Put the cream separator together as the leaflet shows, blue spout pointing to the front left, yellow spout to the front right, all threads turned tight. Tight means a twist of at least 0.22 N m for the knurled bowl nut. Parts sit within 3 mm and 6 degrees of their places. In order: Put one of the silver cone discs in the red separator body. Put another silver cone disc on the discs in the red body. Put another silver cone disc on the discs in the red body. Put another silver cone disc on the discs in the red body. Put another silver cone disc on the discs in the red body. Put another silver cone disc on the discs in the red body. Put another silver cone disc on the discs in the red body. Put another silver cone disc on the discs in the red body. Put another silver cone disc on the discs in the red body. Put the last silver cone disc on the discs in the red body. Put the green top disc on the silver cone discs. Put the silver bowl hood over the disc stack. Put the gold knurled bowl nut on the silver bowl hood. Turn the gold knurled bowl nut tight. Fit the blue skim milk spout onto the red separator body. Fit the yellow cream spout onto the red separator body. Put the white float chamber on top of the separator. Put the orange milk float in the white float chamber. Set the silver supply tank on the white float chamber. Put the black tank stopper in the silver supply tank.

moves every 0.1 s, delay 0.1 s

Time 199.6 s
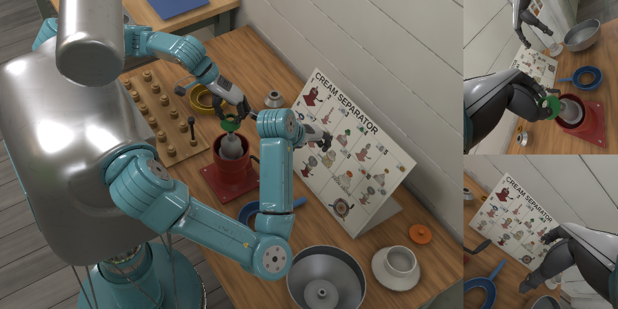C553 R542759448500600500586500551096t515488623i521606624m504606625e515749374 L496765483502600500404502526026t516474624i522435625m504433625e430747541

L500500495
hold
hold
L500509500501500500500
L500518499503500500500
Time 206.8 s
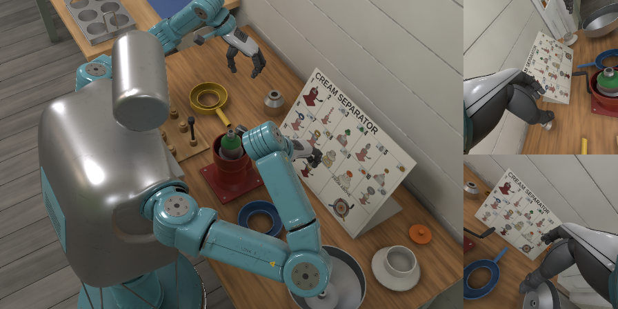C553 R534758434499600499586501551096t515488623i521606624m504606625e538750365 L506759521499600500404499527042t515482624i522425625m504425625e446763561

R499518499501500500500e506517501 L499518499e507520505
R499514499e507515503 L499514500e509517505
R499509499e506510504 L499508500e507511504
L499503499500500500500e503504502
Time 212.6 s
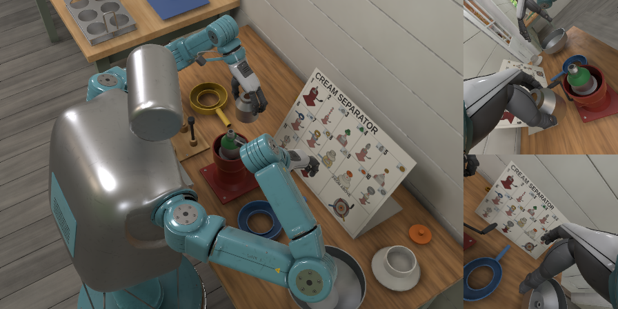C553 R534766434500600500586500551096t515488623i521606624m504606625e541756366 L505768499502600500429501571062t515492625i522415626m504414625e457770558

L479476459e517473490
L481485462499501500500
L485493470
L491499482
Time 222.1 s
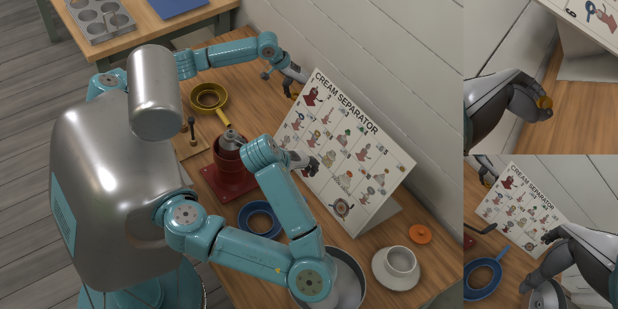C553 R534766434500600500586500551096t515488623i521606624m504606625e541756366 L549815552501600501400501506031t515476624i522432625m504430626e454782556

L475472465499481500500
L476471465499481501500
L476472465500481501500
L476472466500481500500
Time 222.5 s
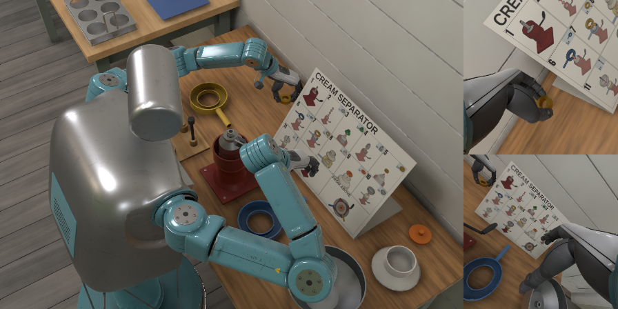C553 R534766434500600500586500551096t515488623i521606624m504606625e541756366 L538803538500600501402501478031t515476624i522432625m504430626e451782558

L476473465499481500500
L476474465499481501500
L476475465500481501500e520478492
L476475465500481501500e520465494
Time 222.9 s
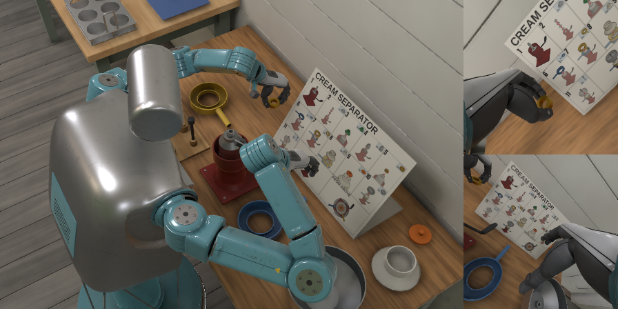C553 R534766434500600500586500551096t515488623i521606624m504606625e541756366 L528793524501600500412501452031t515476624i522432625m504430626e457778556

L476474465500482501500e520451494
L476474464500482501500e517435494
L476475465500481501500e514423489
L475475466499480501500e511424480
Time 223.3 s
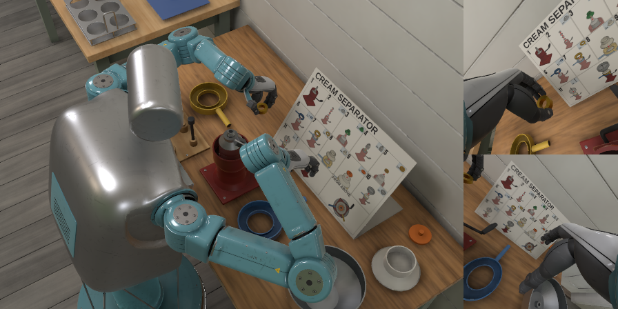C553 R534766434500600500586500551096t515488623i521606624m504606625e541756366 L517783509501600501429502430031t515476624i522432625m504430626e464753553

L475475466499481502500e508430472
L475475466500481502500e506436465
L475476465500481501500e502442462
L476480465500481500500e499448459
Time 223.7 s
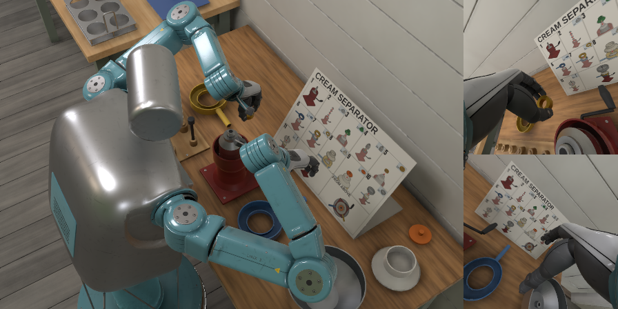C553 R534766433500600500586500551096t515488623i521606624m504606625e541756366 L507773495501600501451501413031t515476624i522432625m504430626e466726540

L477487467499482501500e497457459
L480493472499484501500e496467464
L485497479500488501500e495476473
L491498487500493500500e495484481
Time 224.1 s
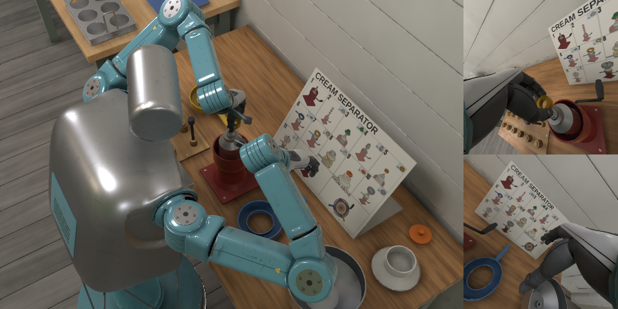C553 R534766433500600500586500551096t515488623i521606624m504606625e541756366 L498769483500600501473501404031t515476624i522432625m504430626e465712525

L496499494e497492492
Le499498498
L500500500
hold
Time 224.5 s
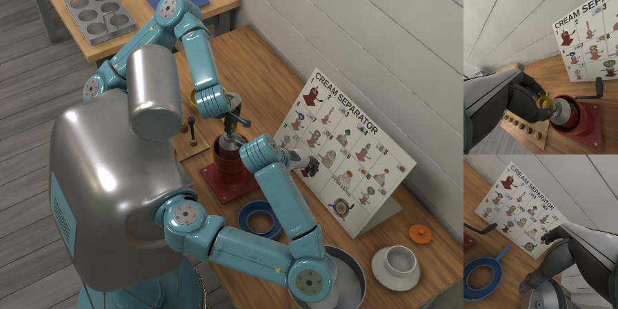C553 R534766434500600500586500551096t515488623i521606624m504606625e541756366 L497769482500600501474501403031t515476624i522432625m504430626e464710523

L501504500e499498499
L500511500499500501500e497495496
L500515500e497494495
L500513500e498496496
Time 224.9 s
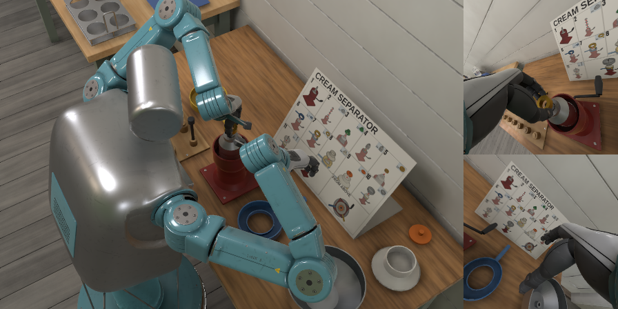C553 R534766434500600500586500551096t515488623i521606624m504606625e541756366 L498773482499600500474500403031t515476624i522432625m504430626e463708522

L500508500e498496495
Lt501487497m500507497e499498498
hold
hold
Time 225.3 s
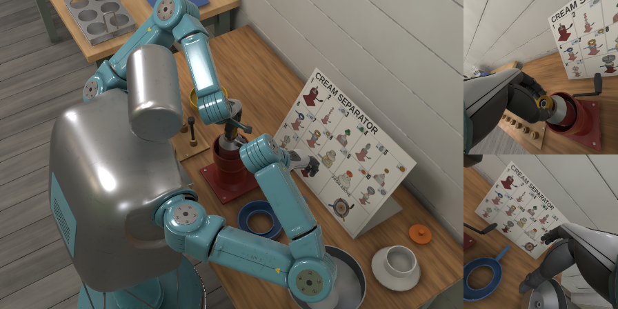C553 R534766434500600500586500551096t515488623i521606624m504606625e541756366 L498775482499600500474500403030t515477624i522432625m504430625e463707521

hold
L500500500500512500500
L500500499500525500500
L499500499499538500500
L499500499499547500500
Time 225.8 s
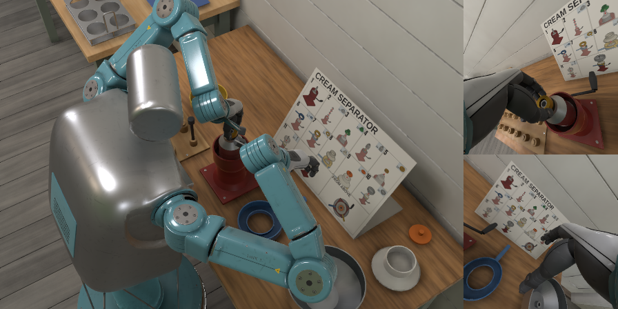C553 R534766433500600500586500551096t515488623i521606624m504606625e541756366 L497775482499600500445500417030t516477624i521432625m504431625e461708527

L499500499499552500500
L499500499500553500500e480519548
L499500500500553500500
L498500500500553500500t499487497i499508498m500505498
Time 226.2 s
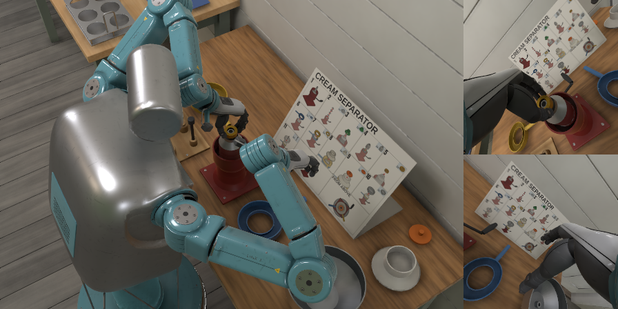C553 R534766434500600500586500551096t515488623i521606624m504606625e541756366 L497775482499600500402499479030t516477624i521432625m504431625e453717547

L498500500499553500500
L499500501499553500500e480537535
L499500501500553500500
L499500501500553500500
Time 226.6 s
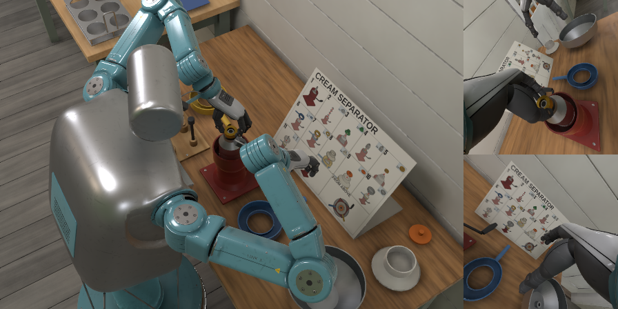C553 R534766434500600500586500551096t515488623i521606624m504606625e541756366 L496775482500600500410500544030t516477624i521432625m503431625e446732561

L500500502500553501500
L500500502500553501500
L500500502500553500500
L500500502499553501500t497487497m501505499
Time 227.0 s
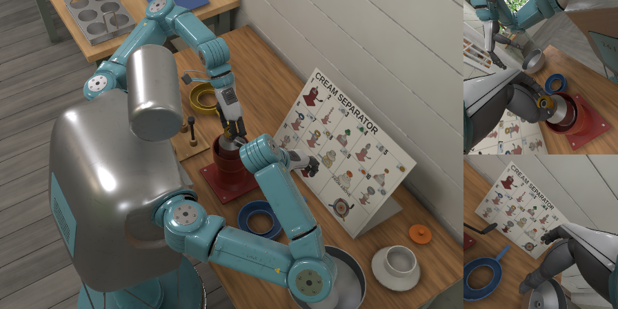C553 R534766433500600500586500551096t515488623i521606624m504606625e541756366 L496775482500600500466500594030t517477624i521432625m503431625e452746562

L501500502500554501500e535516475
L501500501500554501500
L501500501501554500500
L502500501501554500500e532494463
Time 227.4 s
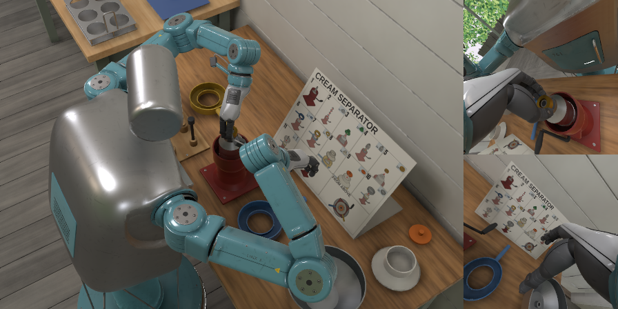C553 R534766434500600500586500551096t515488623i521606624m504606625e541756366 L496775483500600499550501587030t516476624i521431625m504430625e466752550

L502500500501554500500e524474464
L502500500501553500500e518461464
L502500500501553500500e513456462
L502500500502554500500e510459460
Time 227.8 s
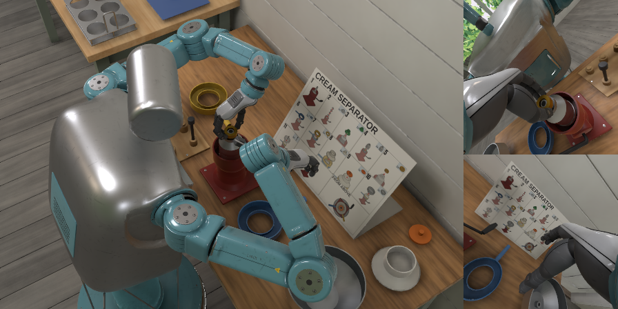C553 R534766434500600500586500551096t515488623i521606624m504606625e541756366 L496776483500600498593500536030t516476624i521431625m504430625e474739536

L502500499502554500500e504456460
L502500499501552500500e496452460
L501500499501544500500e493461468
L501500499501533500500e494477480
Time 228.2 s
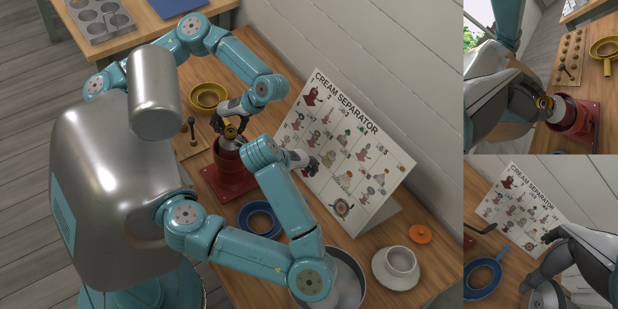C553 R534766434500600500586500551096t515488623i521606624m504606625e541756366 L497775483500600499593500463030t515476624i521432625m504430625e473722522

L501500499501518500500
L500500499501507500500
hold
hold
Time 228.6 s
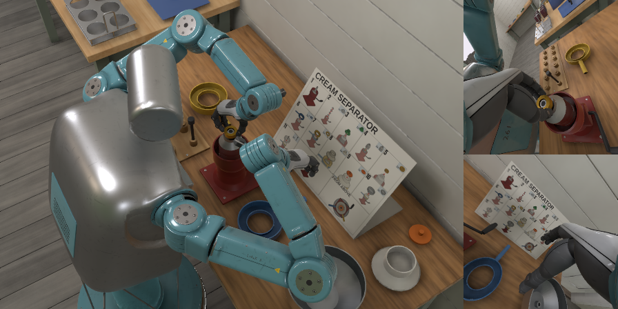C553 R534766434500600500586500551096t515488623i521606624m504606625e541756366 L497776483499600499582500442030t515476624i521432625m504430625e473720519

Lt499491498i500507498m500505498
Lt500497500i500502500m500502500
Lt500501500i500499500m500499500
Lt500501500i500499500m500498500
Lt500501500i500498500m500498500
Lt500502500i500498500m500498500
Lt500505500i500494500m500495500
Lm500496500
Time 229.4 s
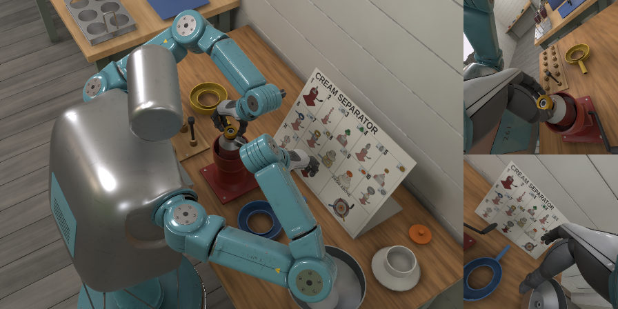C553 R534766433500600500586500551096t515488623i521606624m504606625e541756366 L497776483499600499582500442037t515479624i521428625m504427625e473720519

Lt500503500
hold
L500500500500498499500
L500500500500488499500
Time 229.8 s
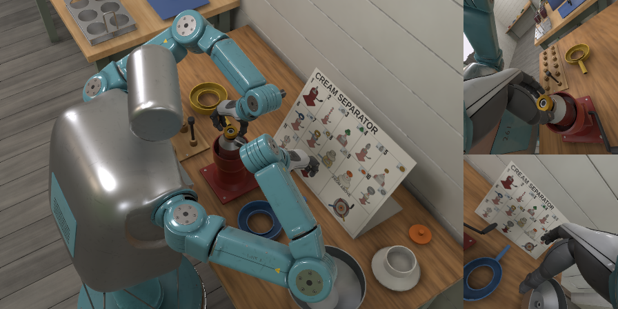C553 R534766433500600500586500551096t515488623i521606624m504606625e541756366 L497776483500600500583500445044t515483624i521424625m504423625e473720519

L499500500500475500500e504513511
L499500501500461500500e504521522
L499500501500452501500
L498500501500447501500e492512531
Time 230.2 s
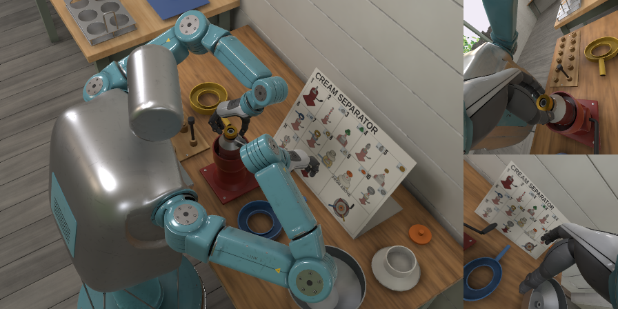C553 R534765434500600500586500551096t515488623i521606624m504606625e541756365 L497775483500600500600500491044t515483624i521424625m504423625e473725527

L498500500500446500500
L499500500500446500500e481507539
L499499499500446500500e480518542
L499500499500446501500
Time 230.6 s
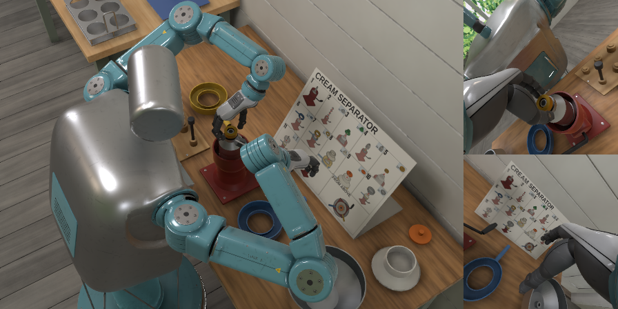C553 R534766433500600500586499551096t515488623i521606624m504606625e541756366 L496776483500600501577499564044t515483624i521424625m504423625e466730543

L500500500500445500500
L499499499500445500500
L498499498499446499500e458481524
L500500499500446499500
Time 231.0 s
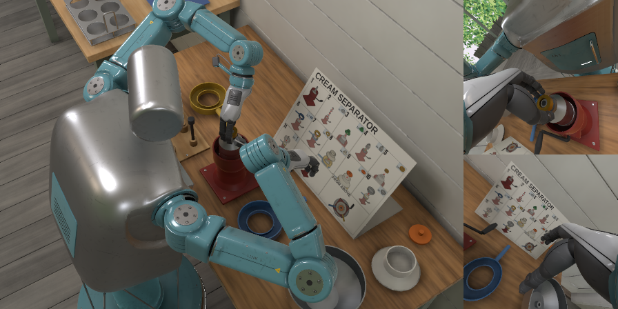C553 R534765434500600500586500551096t515488623i521606624m504606625e541756366 L496776482499600501497499600044t515483624i521424625m504423625e451727556

L500500499500446499500e457461503
L500500498500446499500
L500499498500448499500e460437466
L500500499500457499500
